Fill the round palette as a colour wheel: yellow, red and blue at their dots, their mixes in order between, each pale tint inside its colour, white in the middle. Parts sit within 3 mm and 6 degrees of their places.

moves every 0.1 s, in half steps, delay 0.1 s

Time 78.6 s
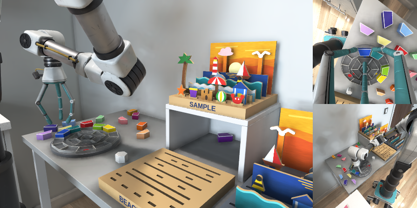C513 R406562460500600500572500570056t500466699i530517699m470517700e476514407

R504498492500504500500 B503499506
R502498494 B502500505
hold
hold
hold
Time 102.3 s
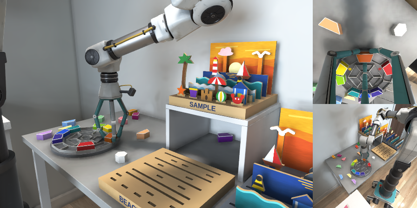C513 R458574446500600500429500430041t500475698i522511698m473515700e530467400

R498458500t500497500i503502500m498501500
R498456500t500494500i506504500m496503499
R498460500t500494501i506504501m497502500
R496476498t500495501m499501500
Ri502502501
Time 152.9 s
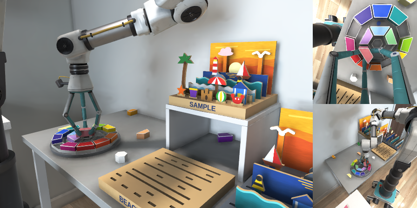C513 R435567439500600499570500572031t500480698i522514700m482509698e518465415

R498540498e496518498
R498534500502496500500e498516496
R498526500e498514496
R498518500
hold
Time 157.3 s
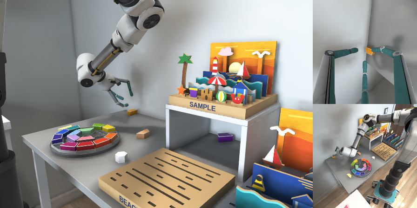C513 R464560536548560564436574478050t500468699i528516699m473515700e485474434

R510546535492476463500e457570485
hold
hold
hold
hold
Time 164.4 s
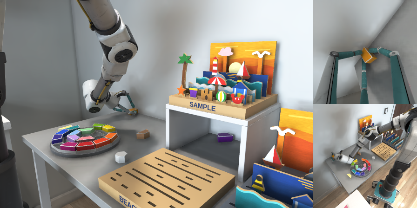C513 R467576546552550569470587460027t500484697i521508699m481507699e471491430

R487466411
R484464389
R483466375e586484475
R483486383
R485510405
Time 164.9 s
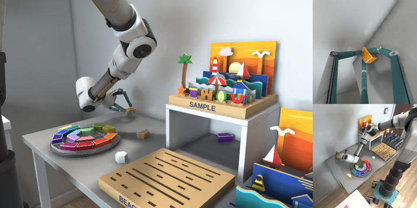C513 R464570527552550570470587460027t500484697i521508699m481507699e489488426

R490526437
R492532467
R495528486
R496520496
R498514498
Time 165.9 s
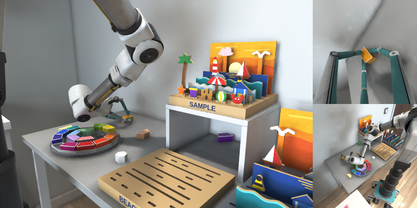C513 R463577516552550569470587460027t500484697i521508699m481507699e489493423

hold
R498496500
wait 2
R498496500
Rt500498501i492499498m508499498
Rt500491501i499503499m500504499
Rt500483502i507508500m491509500
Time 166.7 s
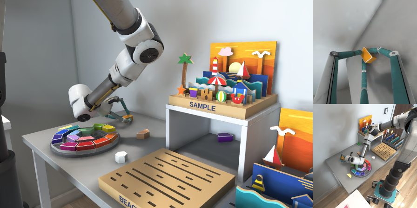C513 R463577517552550569470587460030t500481698i522509699m480508699e489492423

Rt500483501i510509500m488510500
Rt500489501i510507501m489508501
Ri505503500m495503500
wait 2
R498496500
R496490500
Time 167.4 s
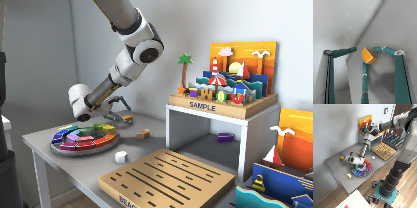C513 R463577517552550569470587460060t500464700i532518699m469518699e489492423

R498478500
R498460498
R500448498496502506500
R500444500491504514500e538458504
R504448502484510527500e544452503
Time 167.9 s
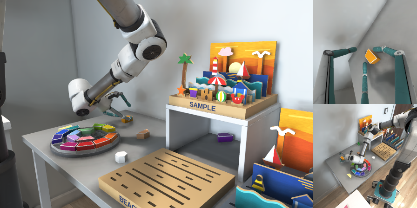C513 R463570517551553568467585459060t500464700i532518699m469518699e493488423

R504458502476514541500
R508468504467522554500
R508478504458526562500
R510486507454532565500
R510494509450534563500
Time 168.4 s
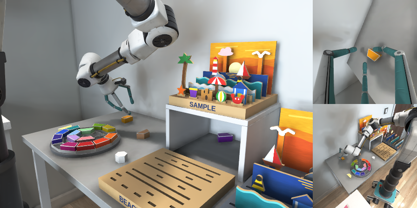C513 R464566516535582545434556450060t500464700i532518699m469518699e502479423

R508498508448536561500
R508504508449536555500
R506506506453534547500
R504506504460528538500
R500502500470520526500
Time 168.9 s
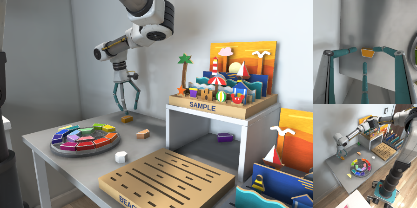C513 R465568516507599508410509458060t500464700i532518699m469518699e497475428

R498500498483512515500
hold
R498498498498502502500
hold
hold
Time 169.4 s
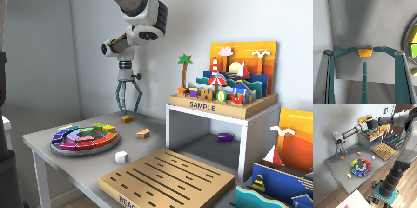C513 R465569515500600500407500463060t500464700i532518699m469518699e494475430

R496524498
R496546496500502500500
R496556496
R498546498
R498528498
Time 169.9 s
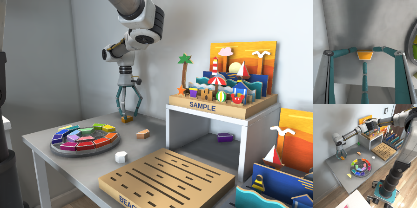C513 R465576515500600500407500464060t500464700i532518699m469518699e490479430

hold
hold
hold
hold
R498498498t500506500i496498500m504498500
Rt500511500i491495500m509495500
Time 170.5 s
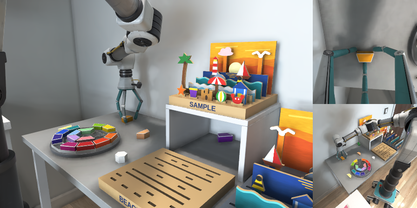C513 R464578515500600500407500464058t500465700i531518699m469518699e490480429

Rt500512500i490494500m510494500
Rt500505500i491495500m509495500
Rt500499500i496498500m499501500
Rt500502500i499500500m501499500
Rt500507498i495498498m507496498
Rt500508498i493497498m509495498
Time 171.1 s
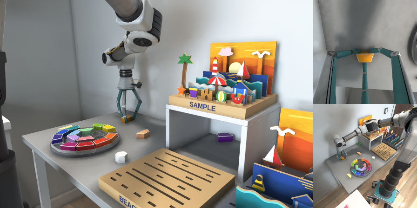C513 R465578515500600500407500464040t500475700i522512699m475515700e490480429

R498484498i492497498m510494498
R498462498i494498499e514478505
R497438488500494498500i495500499m509494497
R494424472500486500500
R491422439500472500500
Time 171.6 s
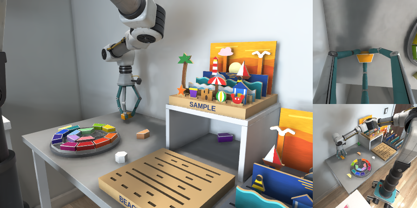C513 R464571513500600500408500461037t500477699i520510699m475515700e495476429

R487432405500454500500
R485450377500440500500
R482472363498434500500i494501499
R480486357498432500500e582488433
R478494357498430502500
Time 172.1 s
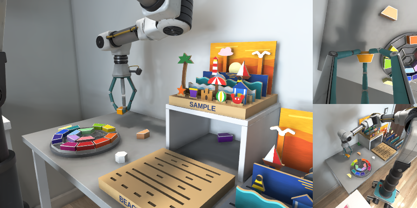C513 R462561487500600501434501425037t500478699i520511699m475515700e514472416

R478500359498432502500
R480504363498432502500
R483514379498442500500
R485524405498454500500t500503500i495502499m509493498
R490526437498470500500
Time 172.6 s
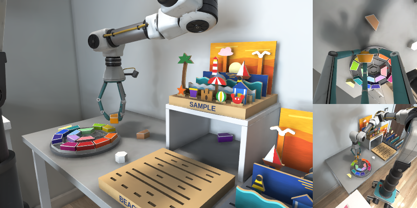C513 R459564464500600501468501405037t500478699i520511699m475515700e525472404

hold
R495508488498494500500t500504499i496497499m510495498
hold
hold
hold
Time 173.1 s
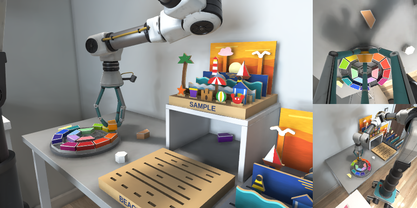C513 R458566460500600500474500403036t500478699i520509699m475515700e526473402

R500506502500504500500i495500499m508493498
R502518504500506500500
R502526502
R500528502
R498526500
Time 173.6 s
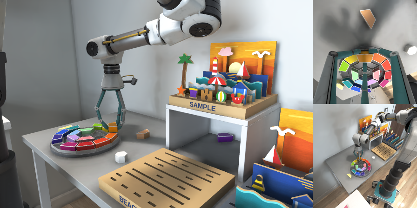C513 R458570460499600499472499404036t500478699i519510699m474515700e525475402

R498524500i495501499
R498522498
R498516498
R498510498
hold
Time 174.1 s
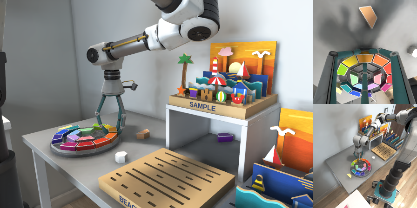C513 R458574460499600499472499404036t500479699i519510699m474515700e524477402

hold
hold
R498498500t500502499i496501499m507494498
R498496500t500501500i499500500m502498500
R498492500t500499500i501500500m499500500
R498486500t500498500i501501500m499501500
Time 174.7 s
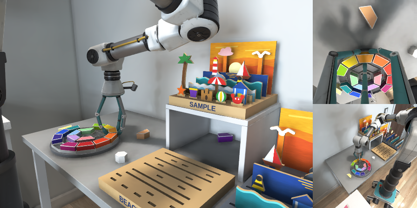C513 R458574461500600499472499404037t500478699i519510699m473516701e524477402

R498472500t500497500i502502500m499501500
R506458500t500497500i503502500m498501500
R552452507500494500500t500493500i506504500m496502499
R603458516500488500500t500491500i508505500m495503499
R639482522500482500500t500492501i506504501m498501500e551452447
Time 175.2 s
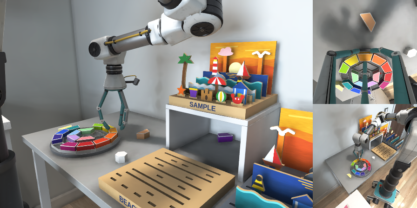C513 R465567462500600500474500403051t500470699i526514699m469518700e528472399

R641504522500482500500i504503501m501499500
R601512516
R552508509
R516502503502498498500
R500498500
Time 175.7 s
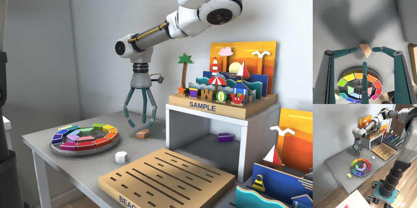C513 R485568465499600500482499402056t500466700i529517700m470518700e534468393

hold
hold
R498524500m501499500
R498548500
R498558500
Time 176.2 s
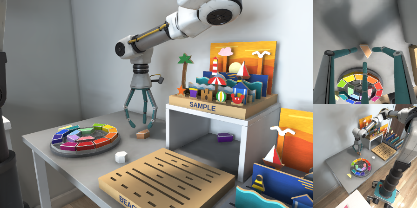C513 R485572465500600500482500402056t500466700i529517700m470517700e533469393

R498548498
R498528498
hold
hold
hold
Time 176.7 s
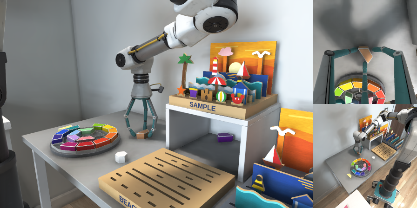C513 R485578465500600500482500402055t500466700i529517700m470517700e532473393

R498498500
hold
Rt500506500i495497500m505497500
Rt500512500i490494500m510494500
Rt500513500i490494500m511494500
Rt500502499i498499499m503499499
Rt500505498i492495497m507497497
Rt500504498m506498498
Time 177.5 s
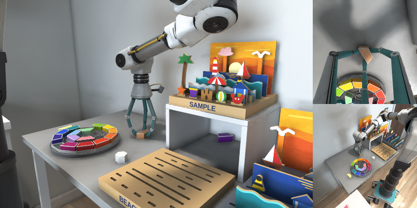C513 R485578465500600500482500402037t500476699i523513700m479512699e532473393

R498486500t500505499m506497499
R498462500
R492438498500508500500m505499499
R484422493500524500500
R471424488500550500500m504501499
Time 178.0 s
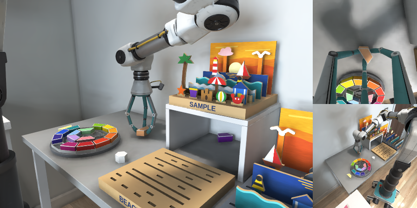C513 R484571465500600500478500402033t500478699i522513699m481509699e533470392

R457432483498580500500e504488500
R445452477498604500500e498502504
R437470476498616500500
R433486474500620500500
R433494474500622500500
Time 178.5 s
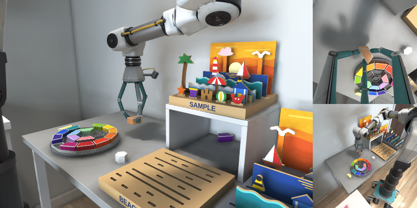C513 R475562461500600500427500432033t500478699i522513699m481510699e533471393

R435498474500622500500
R435498476498622500500
R435498476498622500500i493495498m505501499
R435498474498624500500e476542507
R435498474500624498500
